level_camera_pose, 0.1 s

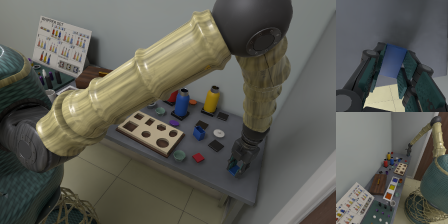R 354 707 537, 1 100 0, 59 -1 -80, 29. Base. Camera 765, 7 63 77, 99 -10 0
R588677384501600500559499420029 B500500500

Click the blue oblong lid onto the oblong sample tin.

R585674390501600500571499429018
